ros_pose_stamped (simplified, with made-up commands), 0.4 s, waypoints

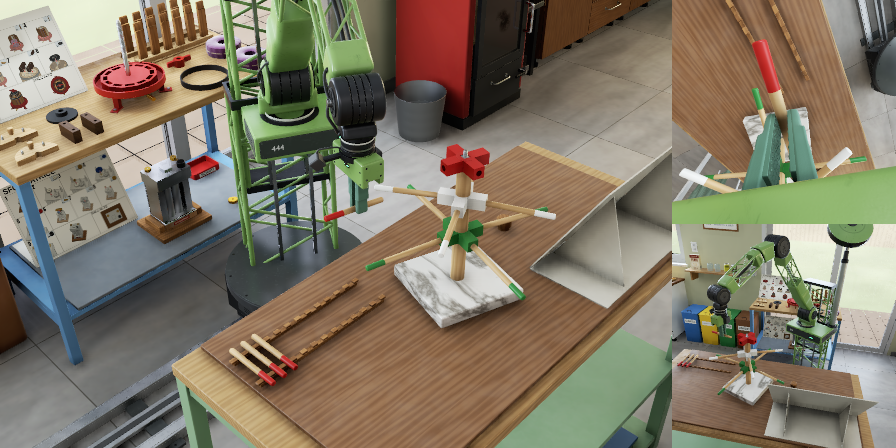R 898 -49 1069, 0 -1 -100, -97 -23 0, 11. Base. Camera 2152 -426 1972, -79 21 -58, 28 96 -4
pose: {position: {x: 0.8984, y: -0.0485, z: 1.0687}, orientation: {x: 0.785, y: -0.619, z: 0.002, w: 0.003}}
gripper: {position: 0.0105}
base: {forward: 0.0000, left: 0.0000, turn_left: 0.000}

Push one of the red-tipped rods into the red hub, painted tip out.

pose: {position: {x: 0.9267, y: 0.0324, z: 1.1312}, orientation: {x: 0.766, y: -0.643, z: 0.000, w: 0.001}}
gripper: {position: 0.0000}
base: {forward: -0.0001, left: 0.0000, turn_left: 0.000}
